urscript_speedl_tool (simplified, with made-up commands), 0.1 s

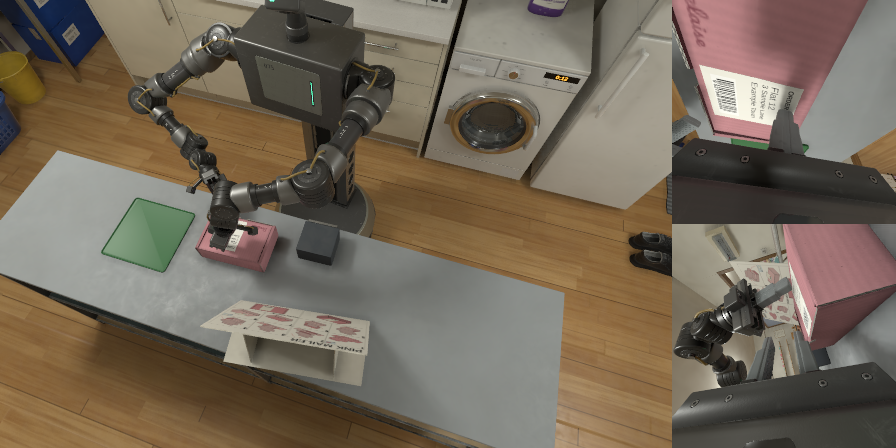R -396 1148 691, 49 4 -87, 2 100 5, 28. L -392 1170 563, -29 96 5, -26 -3 -96, 0. Base. Camera 1261, -2 88 47, 100 2 0

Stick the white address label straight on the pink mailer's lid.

right: speedl(in_tool([-0.004, -0.088, -0.137, 0.00, 0.00, 0.00]), a=5)
right: rq_move(180)
left: speedl(in_tool([-0.015, -0.120, -0.039, 0.00, 0.00, 0.00]), a=5)
left: rq_move(225)
set_base([0.000, 0.000, 0.00])
